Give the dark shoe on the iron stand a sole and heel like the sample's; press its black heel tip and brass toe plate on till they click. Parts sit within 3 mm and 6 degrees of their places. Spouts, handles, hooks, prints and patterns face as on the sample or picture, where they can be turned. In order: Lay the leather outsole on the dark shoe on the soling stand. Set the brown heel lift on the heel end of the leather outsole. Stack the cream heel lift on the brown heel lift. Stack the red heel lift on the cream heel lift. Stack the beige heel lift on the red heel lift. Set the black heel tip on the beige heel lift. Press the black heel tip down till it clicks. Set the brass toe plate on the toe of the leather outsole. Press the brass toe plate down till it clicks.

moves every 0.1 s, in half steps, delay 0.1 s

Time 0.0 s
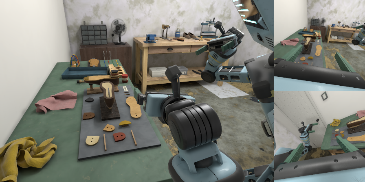C526 R576537426425520436444533576110e620589505 L514553363480517596597514518110e553614291

hold
R500494500 L500494500e503492490
R501484498e506480505 L501482498e508472471
R503470500e512464507 L501468498e514454461
R503456500e512454504 L503456500e513440462
R501446498502500501500e509444504 L502448501502500501500e509432464
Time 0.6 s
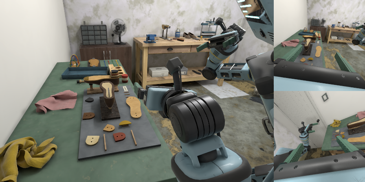C526 R576532426425520436444533576110e622584506 L515547363480517596597514518110e554608286

R500446500e508444503 L500446500e508432469
R502450501e509450501 L501450498e508438476
R502456501e512456501 L501454498e507444483
R501460498e514460501 L500460500499500502500e508448486
R501460498e516460499 L500460500e511448485
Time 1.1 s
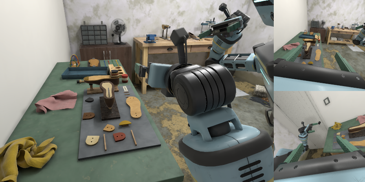C526 R576518426425520437444532576110e624569507 L515533363479516597597515518110e556590279

R500458500e516458499 L500458500e512444484
R500458500e518458499 L500458500e513442482
R499462502e523462499 L500464500e516444482
R496474502e530472497 L497476500e520450483
R496490502498500499500e524488498 L496494502500500497500e519464484
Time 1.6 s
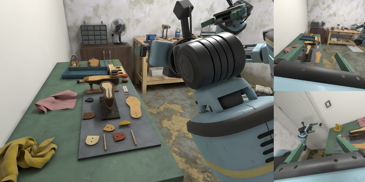C526 R576507426425520437444532576110e629558506 L515522363479516596597515518110e559575274

R496500502e513500499 L496502502e509482487
L499506502e501496496
hold
hold
hold
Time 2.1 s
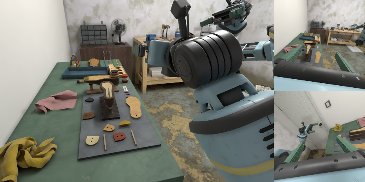C526 R575507426425520436444533576110e632557506 L514523363480517596597514518110e562570272

B501499501
B503497504
B506493508
B509489512
B512486516
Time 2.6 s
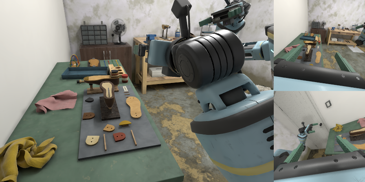C526 R574506427427520435443533575110e630556507 L514523363478517596597514520110e563570272

B515483521
B517479524
B520476527
R500500503 B523474531
B525472534
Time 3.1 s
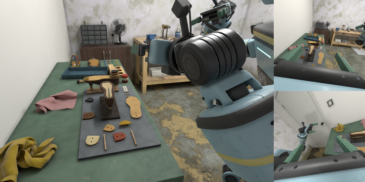C526 R566506434433520429436533570110e615556518 L512522365469517594595514528110e568570278

B527469536
B529467538
B530466541
B531465542
L498500499 B532464543
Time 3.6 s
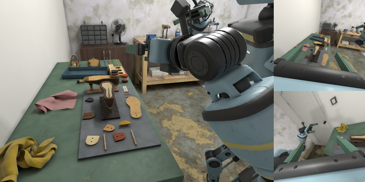C526 R551506443444520420427533559110e588556533 L507522366456517588590514542110e576570289

B533464543
B533464544
B532463544
B532463543
B532465542
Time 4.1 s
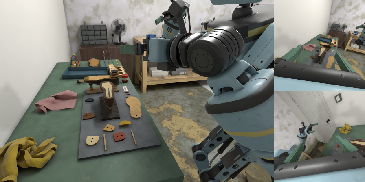C526 R532506450458520411418533546110e554556545 L502522367442517580581514556110e583570302

B531466541
B529467539
B527469537
B525471534
B523474531
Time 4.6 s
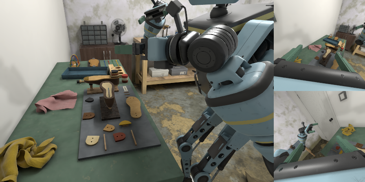C526 R515506454472520406412533533110e521556551 L497522368430517570572514568110e587570316

B521476528
B518479525
B515482522
B513485518
B510488513
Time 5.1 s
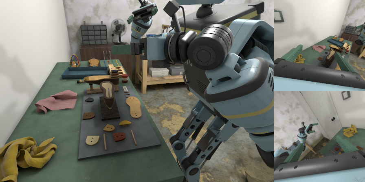C526 R503506455481520404409533524110e499556552 L494522368424517563565514575110e589570325

B507492509
B503496505
hold
hold
hold
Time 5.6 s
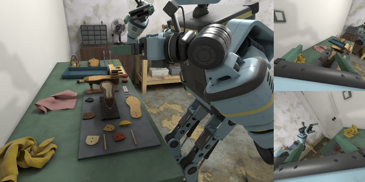C526 R500506455484520403408533522110e492556552 L494522367423517561563514576110e589570328

hold
hold
hold
hold
R501522496504496501462
R500546490510494503500
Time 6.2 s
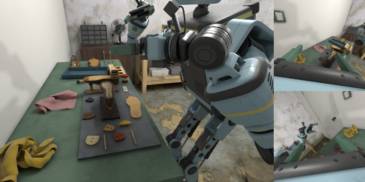C526 R500506455484520403408533522110e492556552 L494522367423517561563514576110e589570328

R498570486515490503500
R499586482518488503500
R500598480521486505500
R500604480522486507500
R499606482522488507500
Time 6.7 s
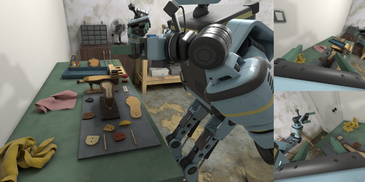C526 R500526451492533406405526517072e497565554 L494522367423517561563514576110e589570328

R497606480522488507500
R497604480522486507500
R497604480522488507500
R497604480524488508500
R499606482523488509500
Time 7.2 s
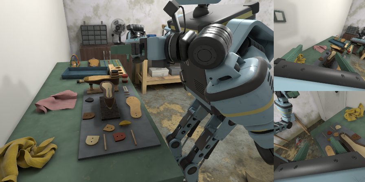C526 R500555446500552414402517510072e501574554 L494522367423517561563514576110e589570328

R497606483521490508500
R496604485521490508500
R495604484523490509500
R496604485523492509500
R495596489520492510500
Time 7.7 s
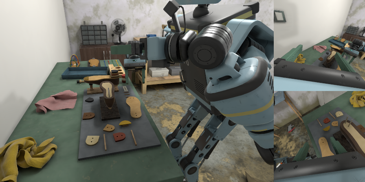C526 R500585441504569428400508502072e504581550 L494522368423517561563514576110e589570328

R498584493519492509500
R498566499514496505500
R498546499509498504500
R500526500505498504500
R499514502
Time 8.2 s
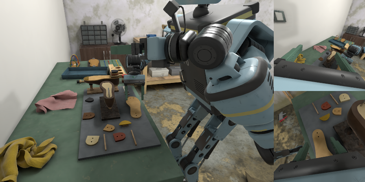C526 R499606439503579439400501496072e506585546 L494522367423517561563514576110e589570328

R499506502502500501500
hold
hold
hold
hold
R504518501500498500500
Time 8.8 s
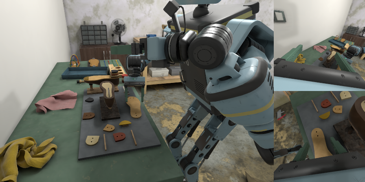C526 R499608439502580440400500496072e506585546 L494522367423517561563514576110e589570328

R509538501
R507542500
R504536501500498500500
R502530501
R502526501
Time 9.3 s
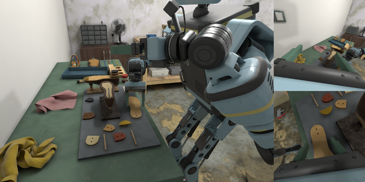C526 R501615439503580440400500494072e509588547 L494522367423517561563514576110e589570328

R500516500
hold
hold
hold
R500500500500500500472
hold
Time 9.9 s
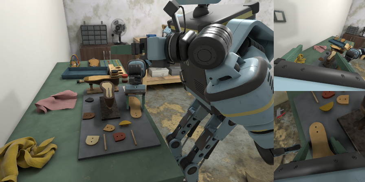C526 R501619439503580440400500494072e511589548 L494522367423517561563514576110e589570328

hold
hold
hold
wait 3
R500480500
R500460500
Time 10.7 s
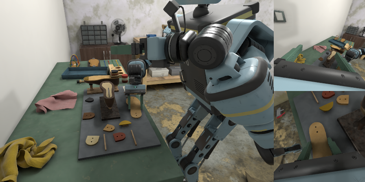C526 R501619439503580440400500494054e511589548 L494522367423517561563514576110e589570328

R497440500500498500500
R494426501500496500500
R482416504500494500500
R471414506500494500500
R462414507500494500500
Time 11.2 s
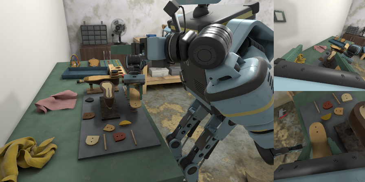C526 R499602440505580440400500491054e504582546 L494522367423517561563514576110e589570328

R461418509498492499500
R463426510
R467438508500496500500
R475454504500496500500
R483468503
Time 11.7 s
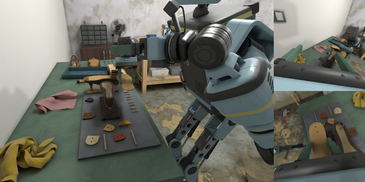C526 R489581442508580440401500486054e496571544 L494522368423517561563514576110e589570328

R490482503
R494490501
hold
hold
hold
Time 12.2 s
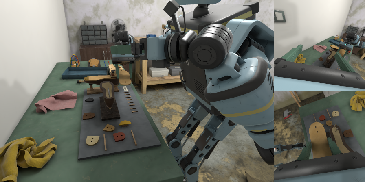C526 R486577442509580440401500485054e494568543 L494522367423517561563514576110e589570328

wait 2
R481502496500498500500
R459504492
R439506485
R430508481
R436508483
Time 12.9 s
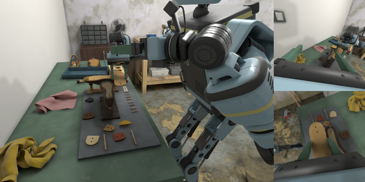C526 R478578441510580440401500484054e493567540 L494522368422517561563514576110e589570328

R449508488
R469512495
R487516498
R497516500
R500512500
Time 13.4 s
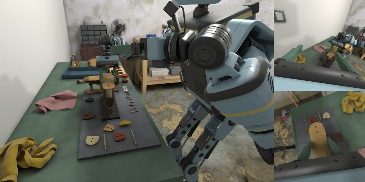C526 R466581438510580440401500484054e492566536 L494522367423517561563514576110e589570328

R500510500
R500508500
R500506500
R500502500
hold
